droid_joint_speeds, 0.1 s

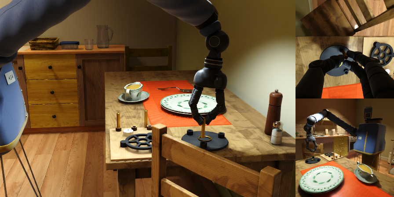R joints 128 26 -137 89 -71 38 -30, 821 -278 861, -14 -6 -99, -98 13 13, 0, tips 0 -12 176, 15 14 178, -15 5 176. Torso joints 454. Base. Camera 430 -1298 1254, 18 94 -29, 98 -18 1

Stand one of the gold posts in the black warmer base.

[0.00, 0.00, 0.00, 0.00, 0.00, 0.00, 0.00, 1.00, 0.000, 0.000, 0.000, 0.000, -0.009, -0.011, 0.000, 0.000, 0.000, 0.000, 0.000, 0.000, 0.00]
